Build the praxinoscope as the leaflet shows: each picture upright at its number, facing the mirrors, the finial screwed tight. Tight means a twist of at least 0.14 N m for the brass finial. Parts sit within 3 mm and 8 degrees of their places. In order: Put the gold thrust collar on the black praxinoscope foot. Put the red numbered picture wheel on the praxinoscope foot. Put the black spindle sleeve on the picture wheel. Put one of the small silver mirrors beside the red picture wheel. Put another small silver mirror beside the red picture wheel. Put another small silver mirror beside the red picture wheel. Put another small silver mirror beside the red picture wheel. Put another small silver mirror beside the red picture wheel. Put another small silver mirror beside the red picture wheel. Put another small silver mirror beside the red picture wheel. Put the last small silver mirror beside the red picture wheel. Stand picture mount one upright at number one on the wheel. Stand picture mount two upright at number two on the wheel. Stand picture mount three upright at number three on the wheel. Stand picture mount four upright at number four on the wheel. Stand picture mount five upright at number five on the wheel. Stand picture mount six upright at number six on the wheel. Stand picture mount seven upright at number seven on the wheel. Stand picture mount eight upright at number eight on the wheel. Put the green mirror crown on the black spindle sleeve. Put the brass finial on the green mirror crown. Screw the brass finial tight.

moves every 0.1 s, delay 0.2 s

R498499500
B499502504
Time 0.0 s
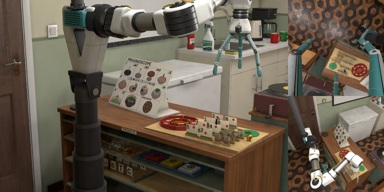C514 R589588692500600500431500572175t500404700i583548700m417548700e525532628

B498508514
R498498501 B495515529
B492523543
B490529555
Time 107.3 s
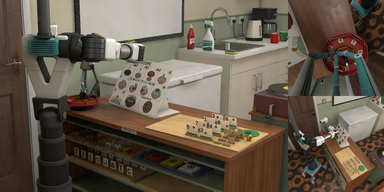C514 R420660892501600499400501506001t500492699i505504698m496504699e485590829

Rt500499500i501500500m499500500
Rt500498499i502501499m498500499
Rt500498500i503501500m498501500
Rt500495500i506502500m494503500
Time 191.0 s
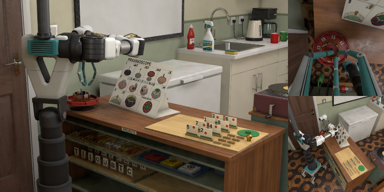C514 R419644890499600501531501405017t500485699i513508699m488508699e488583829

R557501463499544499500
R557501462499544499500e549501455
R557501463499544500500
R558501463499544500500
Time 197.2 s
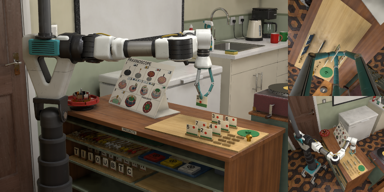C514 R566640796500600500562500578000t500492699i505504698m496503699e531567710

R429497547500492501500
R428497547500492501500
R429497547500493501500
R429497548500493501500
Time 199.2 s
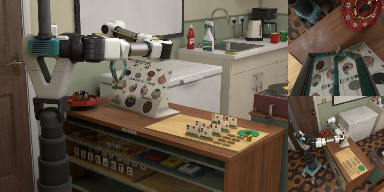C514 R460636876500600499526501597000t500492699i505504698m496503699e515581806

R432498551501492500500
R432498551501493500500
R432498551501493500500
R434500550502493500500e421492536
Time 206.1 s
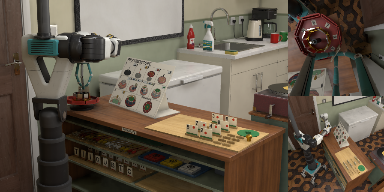C514 R410656916500600494503506600000t500492699i504504698m496503699e456584839

Rt500510497m514491493
hold
hold
R499498499
R499496499
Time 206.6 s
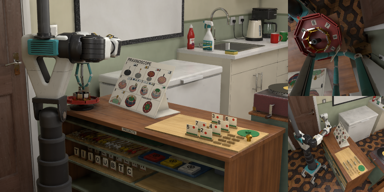C514 R410656916500600494502506600000t500492699i504503698m496503699e456584839

R499493499
R499490499
R499488499
R499486499e500490500
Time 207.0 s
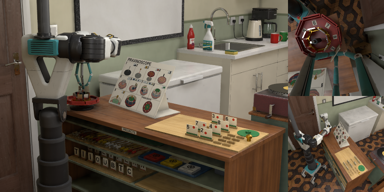C514 R410655916500600494502506600000t500492699i504503698m496503699e456584840

R499488499
R499491499
R499495499
R499497499
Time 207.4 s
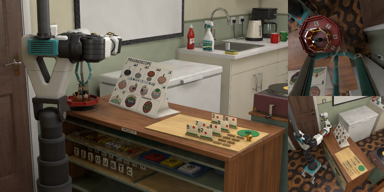C514 R410651916500600494502506600000t500492699i504503698m496503699e456582840

hold
hold
R499500499500502500500
R500501499500504500500
R500502499
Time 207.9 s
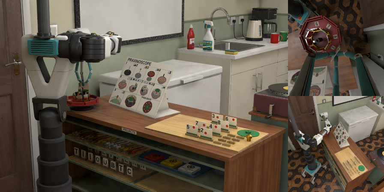C514 R410650916500600494503506600000t500492699i504503698m496503699e456581840

R500503499
R500503499
R500504499
R499506499
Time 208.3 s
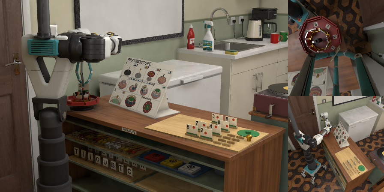C514 R410651916500600494506506600000t500492699i504503698m496503699e456581840

R499507499
R499508499
R499508499
hold
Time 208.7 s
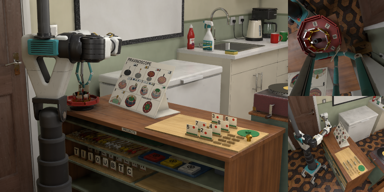C514 R410654916500600494506506600000t500492699i504503698m496503699e456582840

R499504499
hold
hold
hold
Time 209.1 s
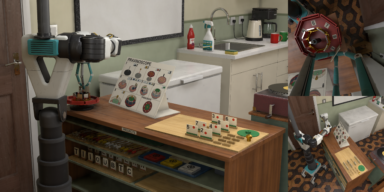C514 R410656916500600494506506600000t500492699i504503698m496503699e456584839

hold
hold
R498498498
R498496498
R499493499
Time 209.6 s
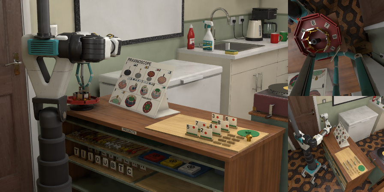C514 R410656916500600494506506600000t500492699i504503698m496503699e456584839

R499490499
R499487499
R499486499
R499488499
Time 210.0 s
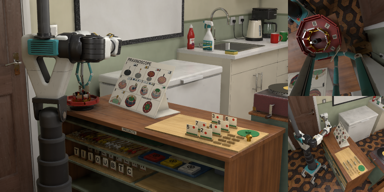C514 R410654916500600494506506600000t500492699i504503698m496503699e456583840

R499491499
hold
hold
hold
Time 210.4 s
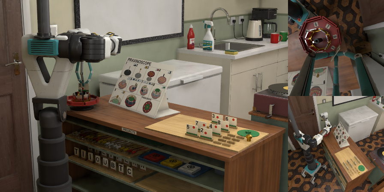C514 R410651916500600494506506600000t500492699i504503698m496503699e456581840

R499498499
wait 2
R500503499501501497500
R501507499501502494500
R501508499
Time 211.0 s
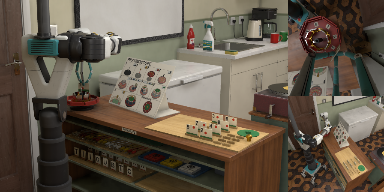C514 R410650916500600494506506600000t500492699i504503698m496503699e456581840

R500506499
R499504499
R499504499501500499500
R499506499
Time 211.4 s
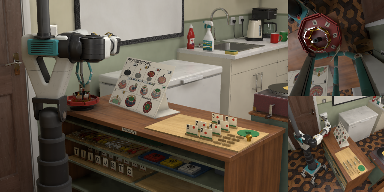C514 R411653916505600495508505600000t500492699i504503698m496503699e455582840

R499507499
R499508499
R499508499
R499506499
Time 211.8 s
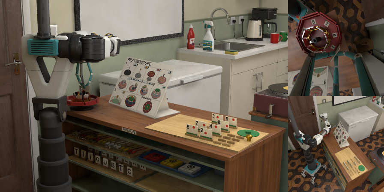C514 R411655916505600495508504600000t500492699i504503698m496503699e455583840

R499504499
hold
hold
hold
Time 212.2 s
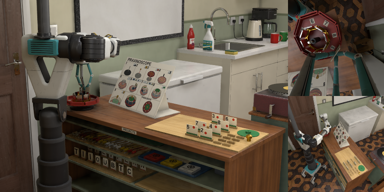C514 R411657916505600495508504600000t500492699i504503698m496503699e454584840

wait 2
Rt500505498i494496497m507496497
Rt500501500i500500501m500500501
Rt500499500i501500500m499500500
Rt500498500i501500500m499500500
Ri502501499m498501499
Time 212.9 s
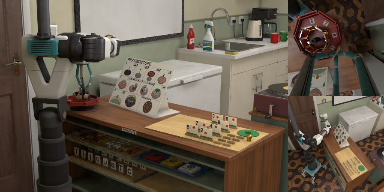C514 R411657916505600495508504600001t500491699i505504699m495504699e454584840

Rt500498500
Rt500495500i505503500m494503500
Rt500496500i505503501m494503500
Ri504502501
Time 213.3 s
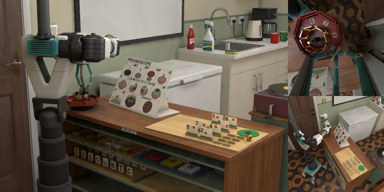C514 R411657916505600495508504600006t500489699i507505698m493505699e454584840

Ri502501501m498501500
hold
R499499500i501500500
Ri501500500
R499498500
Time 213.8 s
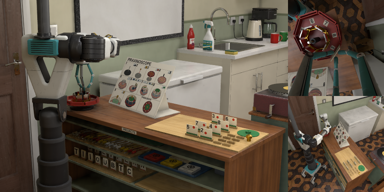C514 R411657916505600495508504600017t500485699i512508699m487508699e454584840

R499493500500500501500
R499485500501500502500
R502473497502501502500e515487498
R507462492503501503500e526484498
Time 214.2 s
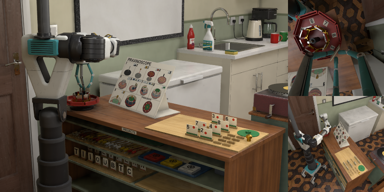C514 R411656917505600495508504600017t500485699i513508699m487508699e454584840

R521462481503502503500e547486492
R539472468503504503500e569495483
R555486456502505503500e583505473
R563495448501506502500e586508465
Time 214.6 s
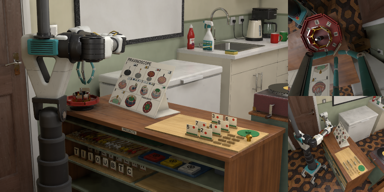C514 R414646914502600499509501600017t500485699i513508699m487508699e462580839

R565499445500507501500
R565501444499507500500
R564501444499507500500
R564501443499507500500
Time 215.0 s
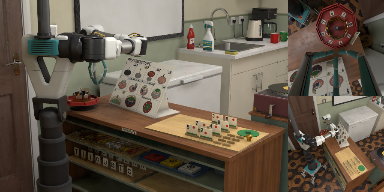C514 R434644898500600501516499599017t500485699i513508699m487508699e489582828

R563501442499507500500e561502443
R563501442499507500500e557499439
R562501441499506500500
R561502441499506500500
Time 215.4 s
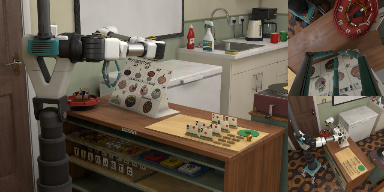C514 R454645880500600501523499597017t500485699i513508699m487508699e510584812

R561502440499507499500
R560502440499507499500
R560502439499507499500
R559501439499507500500
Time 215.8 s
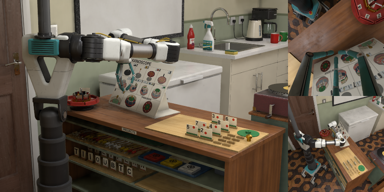C514 R474646862500600501530499595017t500485699i513508699m487508699e526583790

R559502438499507500500
R558502438499507500500
R558502437499507500500
R557502437499506500500
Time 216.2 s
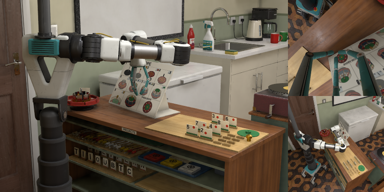C514 R493647842500600501537499593017t500485699i513508699m487508699e535581764

R556503436499506500500
R555503436499506499500
R555503435499507499500
R555502434500507499500e481478422
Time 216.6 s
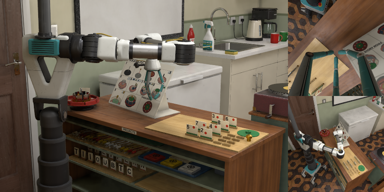C514 R511648822499600500544500590017t500485699i513508699m487508699e537576737

R554502434500507500500e477480426
R553503434500507500500e474482432
R553504433500507500500e471483437
R552504432500507499500
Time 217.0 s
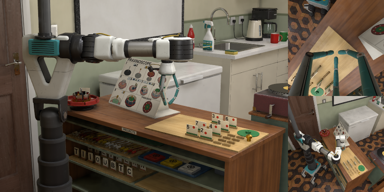C514 R528650801500600500550500586017t500485699i513508699m487508699e532568712

R551504432499507499500
R551503432499507499500
R550503431499507500500e473488463
R550504430500507500500e475492468
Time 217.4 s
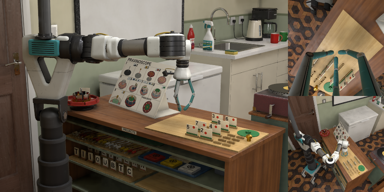C514 R545651780500600500557500582017t500485699i513508699m487508699e522563694

R547504433500506499500e478496473
R542506439500505499500
R533510451500504499500
R523515466500503499500
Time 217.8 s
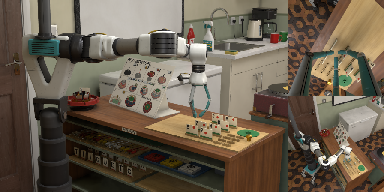C514 R560653758499600500563500578017t500485699i513508699m487508699e514559682

R513519480
R506520491
R501519497
R499517500
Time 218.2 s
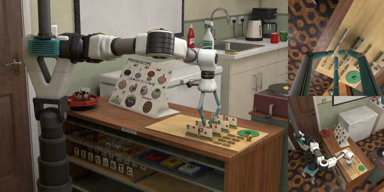C514 R568658747500600501565500576017t500485699i513508699m487508699e510558679

R499514500
R499511500
R499508500
R499506500
